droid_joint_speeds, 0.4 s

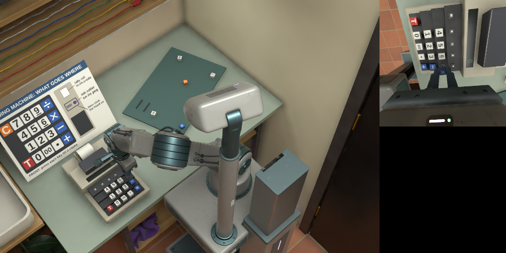R joints -99 36 -67 129 48 47 89, 329 261 103, 0 0 -100, 100 0 0, 17. Torso joints 539. Base. Camera -530 623 1674, 45 -35 -82, -65 -76 -3

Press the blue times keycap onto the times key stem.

[0.11, 0.07, 0.15, 0.03, 0.13, -0.10, -0.10, 0.92, 0.000, 0.000, 0.000, 0.000]
